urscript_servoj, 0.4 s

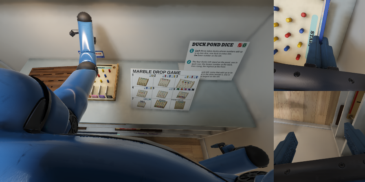R joints 55 -12 123 0 -112 0, 236 -438 27, 0 0 -100, 82 58 0, 94. L joints 27 54 58 -13 -109 -104, 623 543 213, -6 20 -98, 96 29 0, 5. Torso joints 667. Base. Camera 94 20 776, 48 15 -87, 30 -95 0
servoj([0.9622, -0.2040, 2.1516, 0.0024, -1.9496, -0.0060]) # right
rq_move(0) # right
servoj([0.4697, 0.9454, 1.0072, -0.2214, -1.9083, -1.8193]) # left
rq_move(241) # left
set_torso([0.667])
set_base([0.000, 0.000, 0.0000])

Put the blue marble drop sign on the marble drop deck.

servoj([0.4243, 0.9081, 0.9467, -0.2156, -1.8189, -1.7727]) # left
rq_move(255) # left
set_base([0.000, 0.000, -0.0003])
